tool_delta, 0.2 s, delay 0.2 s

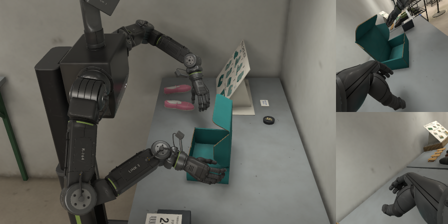R 131 813 943, 81 40 43, 47 0 -89, 38, tips 13 14 104, 18 65 106, 3 65 106, -10 65 102, -23 67 92. L 93 871 1441, -8 99 -7, -40 3 91, 66, tips 12 0 105, 18 -78 106, 3 -79 105, -11 -79 102, -23 -80 90. Base. Camera 990, -2 53 85, 100 5 0

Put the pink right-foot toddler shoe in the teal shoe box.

R500500500500500500501t500500500i500500500r500501500l501501500 L492563508504494558499t500500500i500500500m500500500r500500500l501501501 B500500500
